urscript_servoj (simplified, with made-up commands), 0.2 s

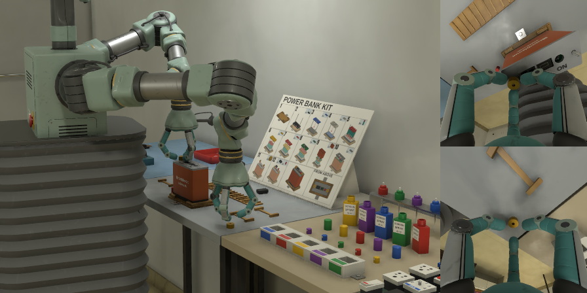R joints 100 47 -126 124 -121 73 -56, 393 -233 26, 0 1 -100, 39 -92 -1, 32, tips 0 -24 133, 21 12 133, -21 12 133. L joints 112 23 -120 129 -107 72 2, 360 87 115, 0 0 -100, 20 -98 0, 26, tips 0 21 132, 18 -10 133, -18 -10 132. Torso joints 346. Base. Camera -219 -1910 577, 32 92 -20, 94 -33 -1
right: servoj([1.7385, 0.8145, -2.1937, 2.1579, -2.1190, 1.2788, -0.9783])
right: rq_move(198)
right: set_thumb([0.000, -0.024, 0.133])
right: set_index([0.021, 0.012, 0.133])
right: set_middle([-0.021, 0.012, 0.133])
left: servoj([1.9508, 0.3971, -2.0954, 2.2493, -1.8625, 1.2601, 0.0285])
left: rq_move(209)
left: set_thumb([0.000, 0.021, 0.132])
left: set_index([0.018, -0.010, 0.133])
left: set_middle([-0.018, -0.010, 0.132])
set_torso([0.346])
set_base([0.000, 0.000, 0.0000])

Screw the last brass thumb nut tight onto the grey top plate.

right: servoj([1.7371, 0.8139, -2.1940, 2.1570, -2.1200, 1.2781, -0.9776])
left: servoj([1.8998, 0.4215, -2.0340, 2.2470, -1.9043, 1.3389, 0.6389])
left: rq_move(208)
left: set_thumb([0.000, 0.020, 0.132])
left: set_index([0.018, -0.010, 0.132])
set_base([0.000, 0.000, 0.0001])
